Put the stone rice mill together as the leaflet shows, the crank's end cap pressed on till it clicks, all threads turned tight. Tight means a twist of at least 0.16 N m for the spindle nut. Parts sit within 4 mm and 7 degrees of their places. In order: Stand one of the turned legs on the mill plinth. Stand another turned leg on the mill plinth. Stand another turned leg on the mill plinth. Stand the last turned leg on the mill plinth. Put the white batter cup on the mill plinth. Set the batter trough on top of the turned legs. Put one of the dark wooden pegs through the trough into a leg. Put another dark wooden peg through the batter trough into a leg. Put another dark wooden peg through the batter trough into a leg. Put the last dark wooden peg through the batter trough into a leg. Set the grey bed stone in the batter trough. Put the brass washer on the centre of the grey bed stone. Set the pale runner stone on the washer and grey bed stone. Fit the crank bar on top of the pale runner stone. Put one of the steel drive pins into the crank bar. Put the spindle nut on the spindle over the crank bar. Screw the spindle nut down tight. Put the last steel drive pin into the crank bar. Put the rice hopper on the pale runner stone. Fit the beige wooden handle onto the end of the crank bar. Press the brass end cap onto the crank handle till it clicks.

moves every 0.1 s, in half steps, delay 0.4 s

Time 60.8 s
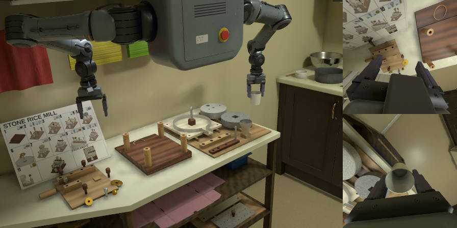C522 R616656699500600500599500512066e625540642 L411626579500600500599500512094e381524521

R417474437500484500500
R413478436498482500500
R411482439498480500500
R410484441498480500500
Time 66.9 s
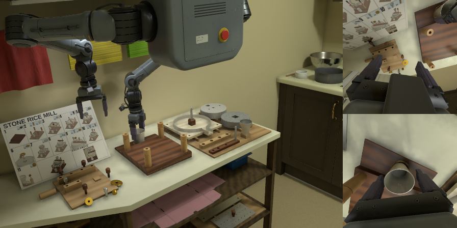C522 R450677631500600500533500594084e508562634 L411626579500600500599500512094e381524521

R544450522500554500500
R549466523500566500495
R553476524500570498500
R555480526500572498495
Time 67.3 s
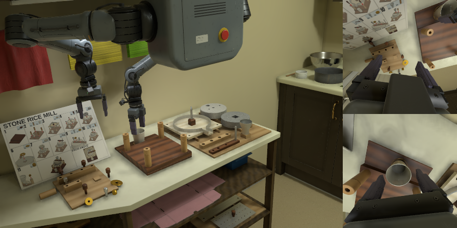C522 R451668632500600500539500592084e511556641 L411626579500600500599500512094e381524521

R556482528500572500500
R556484528500570500495
R556484528500570500500
R556484528498572500495
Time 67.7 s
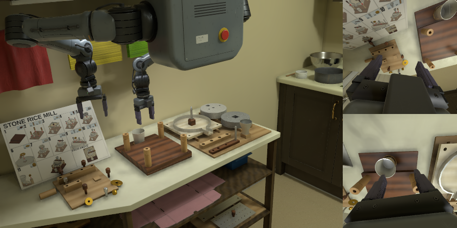C522 R462659637500600501577499564074e524555652 L411626579500600500599500512094e381524521

R556486528500572500500
R556486528500570500495
R556484528500570500500e554480518
R556484528500572498495e549476517
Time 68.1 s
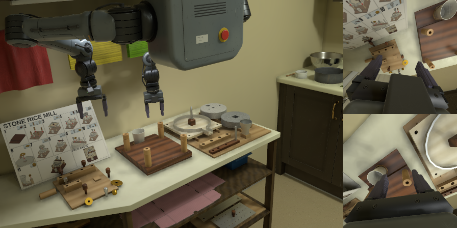C522 R474654644500600501599500514064e539556659 L411626579500600500599500512094e381524521

R554486528500572500500e558488511
R557488525498572500495e562492508
R558486527500572500500e556478509
R554484528500570500495e555480506
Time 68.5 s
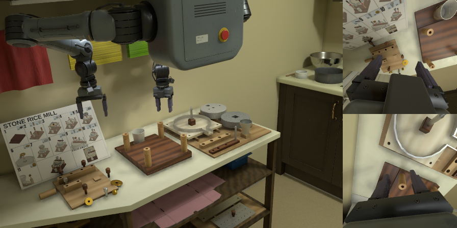C522 R487651650500600500592500460054e553555662 L411626579500600500599500512094e381524521

R556486528500570500500e558486501
R558492527500572500495
R560494529500570500500
R563500530498562500500
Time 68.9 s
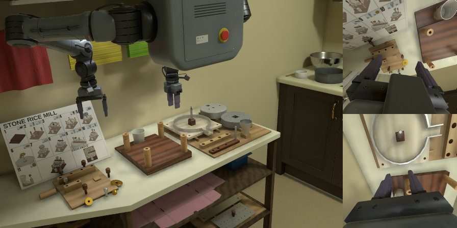C522 R499648656500600500556500417044e566551665 L411626579500600500599500512094e381524521

R552512527500540500500
R538522520500518500500
R519516510
hold
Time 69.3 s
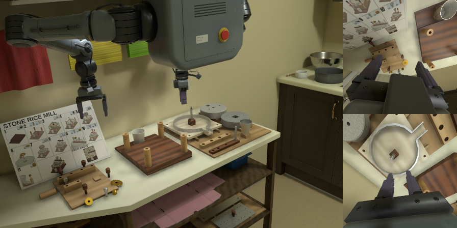C522 R512645663500600500505500400034e580549664 L411626579500600500599500512094e381524521

hold
hold
hold
hold
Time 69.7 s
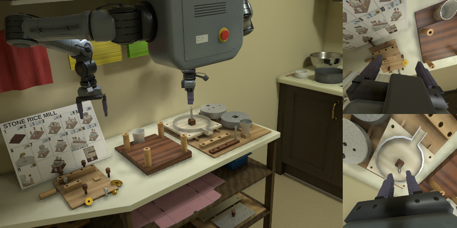C522 R521649667500600500485500401034e588549662 L411626579500600500599500512094e381524521

hold
R498500499
hold
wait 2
R500520500
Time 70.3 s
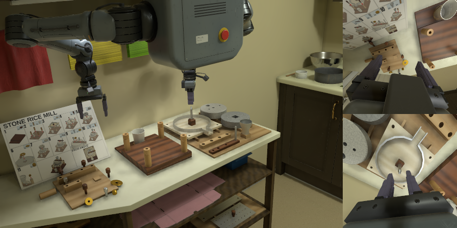C522 R521649667500600500486500401034e587549662 L411626579500600500599500512094e381524521

R500540502
R500556500
R500566500
R500566500e480526494
R502556500e481520496
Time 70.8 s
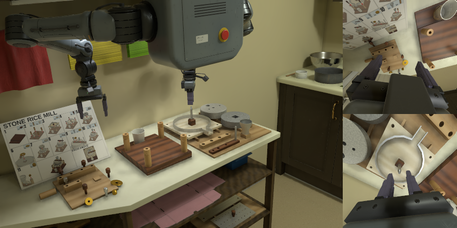C522 R520650667500600500486500401034e587550662 L411626579500600500599500512094e381524521

R500540500
R500526500
R500512502
hold
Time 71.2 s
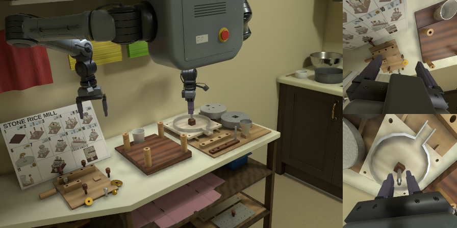C522 R520664667500600499486499401034e583556661 L411626579500600500599500512094e381524521

R502500500
R502500500500500500465
R500500500
hold
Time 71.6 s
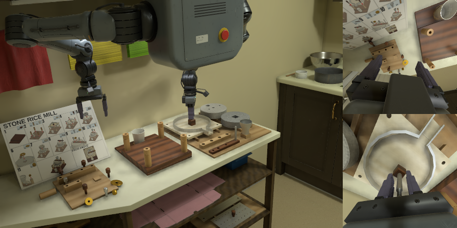C522 R520670667500600500486500401034e581559660 L411626579500600500599500512094e381524521

hold
hold
hold
hold
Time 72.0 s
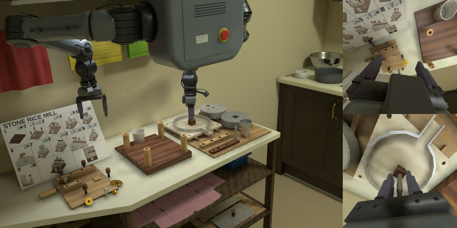C522 R521671667500600500486500401034e581559660 L411626579500600500599500512094e381524521

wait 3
R498476499
R494448493
R484422483
R474406469
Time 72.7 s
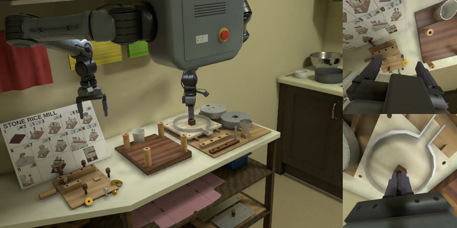C522 R521670667500600500486500401012e581559660 L411626579500600500599500512094e381524521

R465408455
R458418446500498500500e473476515
R452426437500488500500e456464521
R452432437500476500500e444446526
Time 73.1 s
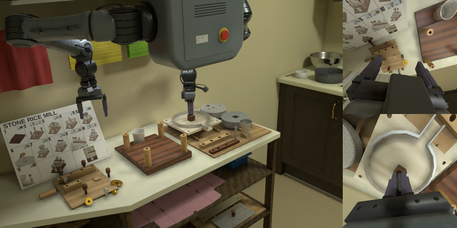C522 R519661665500600500486500401012e583555661 L411626579500600500599500512094e381524521

R461446448500456500500e442436524
R470460460500436500500e443436518
R473466465500430500500e451450512
R473466465500430500500e454466505
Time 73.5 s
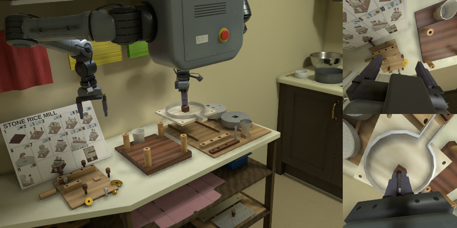C522 R511643653500600500489500401012e578549665 L411626579500600500599500512094e381524521

R475466463498430500500e453458503
R473468465500432500500e451458501
R473468465500432500500e454470498
R473470463500432500500e456476496
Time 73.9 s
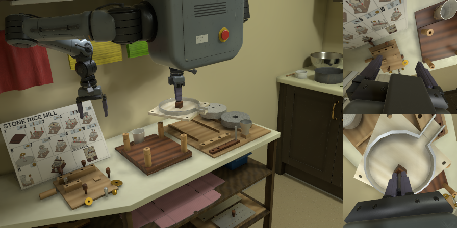C522 R504634643500600501532500405012e566537668 L411626579500600500599500512094e381524521

R473470463500432500500e455476494
R473472463500432500500e451478491
R472472461500432500500e453480491
R472474461500432500500e455478490
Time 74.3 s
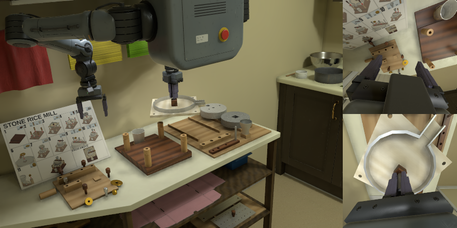C522 R498628635500600500577500436012e555529669 L411626579500600500599500512094e381524521

R470476462500430500500e454480488
R472480461500430500500e453484484
R471482457500432500500e453482484
R469484458500432500500e447482478
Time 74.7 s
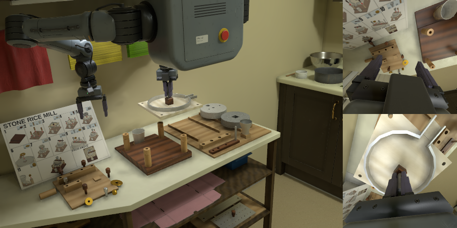C522 R492622626500600500599500485012e545525667 L411626579500600500599500512094e381524521

R469492458500432500500e449490477
R470498460500432500500e451490477
R470506462500432500500e450492473
R471512464500430500500
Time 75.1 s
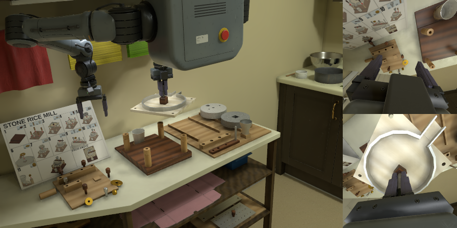C522 R486618617500600500592500539012e534521663 L411626579500600500599500512094e381524521

R469526466500430502500
R495488515500514502500 B500500500
hold
hold
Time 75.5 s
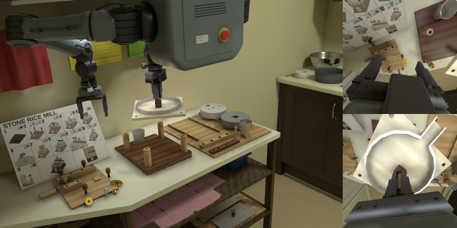C522 R480619607501600500559500581012e523519658 L412626579500600500599500512094e381524521

hold
R497494507502498500500
R501494504500500500500
R499494502e507516504
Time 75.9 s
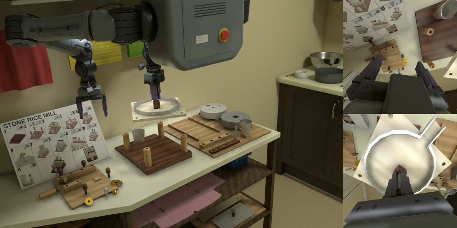C522 R479619607500600500557500582012e523519658 L411626579500600500599500512094e381524521

Re507524504
hold
hold
hold
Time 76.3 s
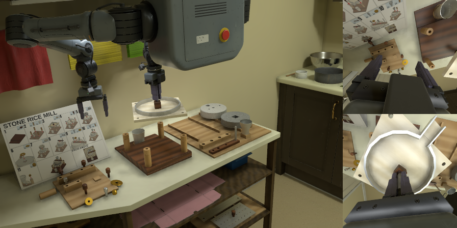C522 R480620607501600499556500583012e523520658 L412626579500600500599500512094e381524521

hold
hold
R495508495500490500500e488494493 L500494500
R491524488500480500500e476502487
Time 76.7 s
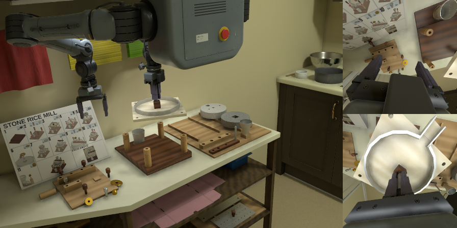C522 R479619607500600500557500582012e524523658 L411626580500600500599500512094e381524521

R488534484500478500500e474514484
R488538484500476500500e475518483
R488538484500474502500
R488538482500476502500
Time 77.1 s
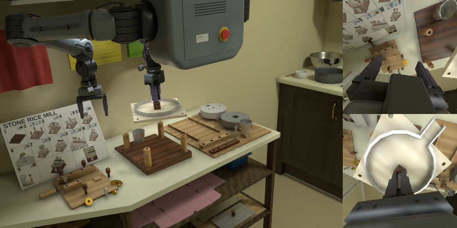C522 R478621606500600500552500586012e523523658 L412625580500600500599500512094e381523521

R490540484500476500500
R488538484500476500500
R489534486502478500500
R491528488502480500500
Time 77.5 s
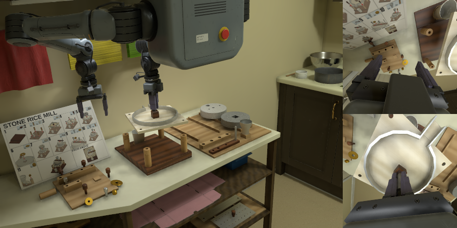C522 R476631603500600500534500594012e517527654 L412625580500600500599500512094e381523521

R494514493
hold
hold
hold
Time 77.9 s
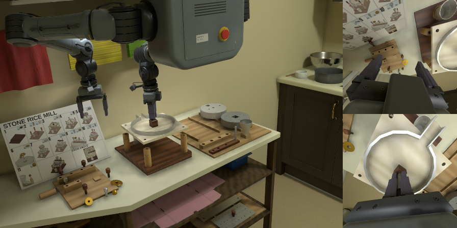C522 R473640599500600500516500599012e512533650 L412625579500600500599500512094e381523521

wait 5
R500498502
R500500502
hold
hold
R500498500499498502500
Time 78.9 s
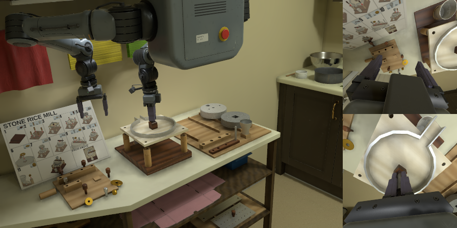C522 R473642599500600500514500599012e511534649 L412625579500600500599500512094e381523521

R500506498
R500516498
R498520499
R498518500
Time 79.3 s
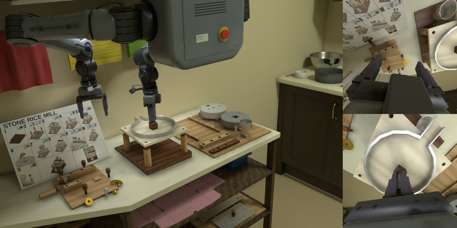C522 R473642599500600500514500599012e511534649 L412625579500600500599500512094e381523521

hold
R500500500
hold
hold
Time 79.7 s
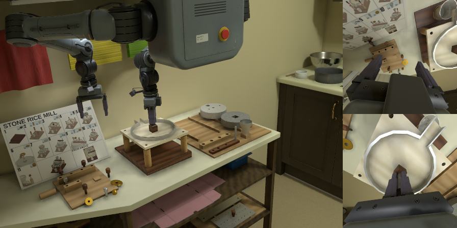C522 R473646598499600500513501599012e511537648 L412625579500600500599500512094e381523521

hold
R500504500500498500516
hold
hold
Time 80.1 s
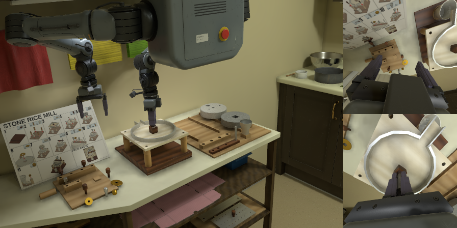C522 R473647599499600500513500599012e511538648 L412625580500600500599500512094e381523521

hold
hold
hold
hold
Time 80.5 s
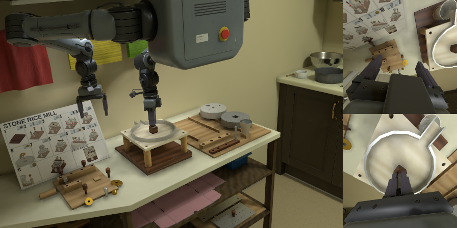C522 R473647599499600500513500599012e511538648 L412625580500600500599500512094e381523521

hold
R526494496 L507510486500494500460
R553490498 L514528472500486500460
R574490517 L520556462500480500460
R581492540e565480548 L519574460500474500500
R582494561e578474553 L521584460500470500500
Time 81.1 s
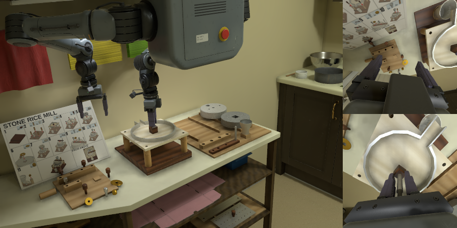C522 R473648599499600500512500599028e511538648 L412625580500600500599500512094e381523521

R577494572e591472553 L521584460500470500460
R576494577e612486549 L521584458500470500470
R574494579e629500543 L519584459500470500500
R574494577e641508532 L520582462500472500500
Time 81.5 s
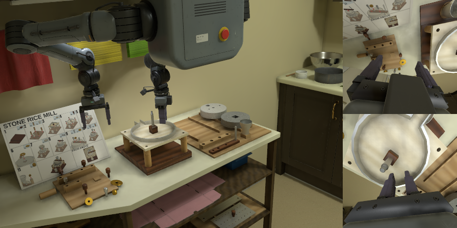C522 R488646603499600500512500599028e521536655 L415636572500600500596500527086e381530518

R569492582500502500500 L517578467500474500500
R558484589500504500500e621484508 L511564477500484500500
R543474595500506500500e609484499 L505544486502494501500
R527468596500510498500 L501522494502498501500
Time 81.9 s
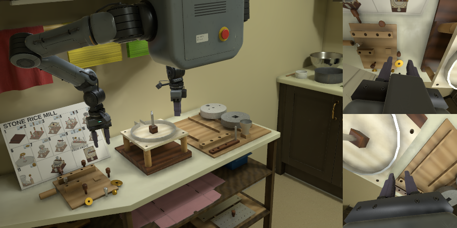C522 R504644620499600500513500599028e545532666 L420655563500600500587500548041e382541517

R512464594500510498500 L501506498
R502466576500508500500 L499500502
R502476553500506500500
R500488527
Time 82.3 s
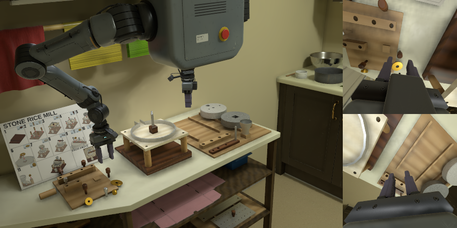C522 R517640639499600500515501599028e573530669 L422670558500600500580500559041e385549516

R498496509
R500500500
hold
hold
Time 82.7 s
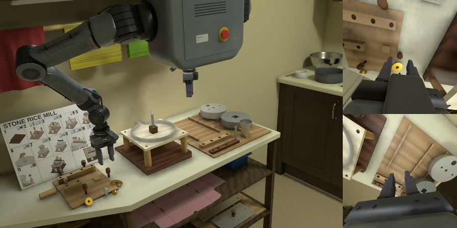C522 R519634656499600499522501598028e581525668 L423671557500600500580500560041e385550516

hold
hold
hold
L500504500
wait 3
L500518500
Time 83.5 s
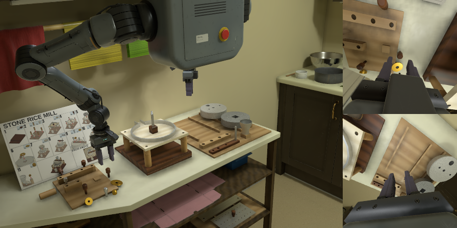C522 R519633657499600499522501598028e581525668 L423671557500600500580500560041e385549516

L500536500498498499500e507516521
L502544500
L500544502500500500500e512530507
L500536498e513530495
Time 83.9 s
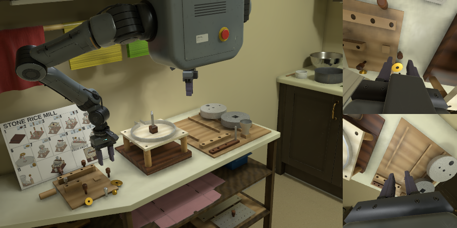C522 R519633657499600499522501598028e581525668 L423671557500600500580500560041e385550516

L500524500e509520494
hold
L500504500
hold
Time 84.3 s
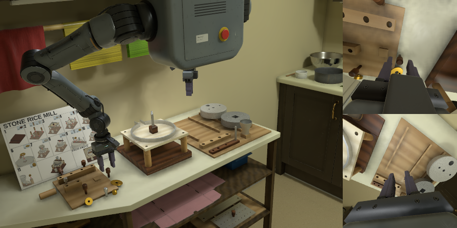C522 R519633657499600499522501598028e581525668 L423680557500600499580500560041e387555520

L500500500500500500460
hold
hold
hold
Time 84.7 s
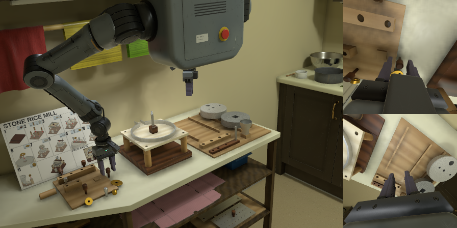C522 R519633657499600499522501598028e581525668 L423684557500600499580500560041e388558519

hold
hold
hold
hold
L500476500
